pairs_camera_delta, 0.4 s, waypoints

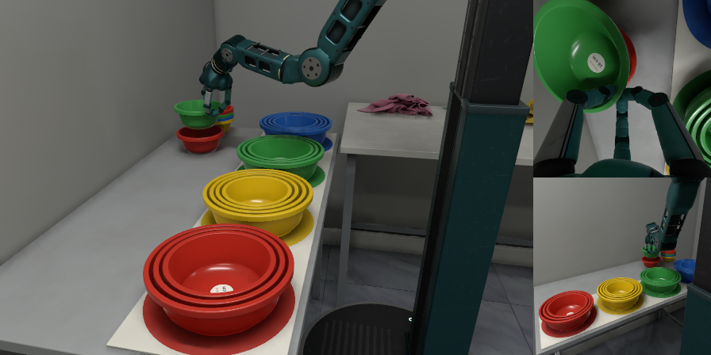R -170 -207 1338, -18 79 59, 62 56 -56, 5, tips 0 -18 153, 6 4 151, -7 4 150. Base. Camera 495, -1 -91 -40

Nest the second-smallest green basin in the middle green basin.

position x=+16 y=+3 z=-58 rotation rx=-4.7 ry=+23.3 rz=+7.8 grip=-5 thumb thumb_x=+0 thumb_y=+15 thumb_z=-8 index index_x=-9 index_y=-9 index_z=-7 middle middle_x=+7 middle_y=-9 middle_z=-6 | base forward=+0 left=+0 turn_left=+0.0
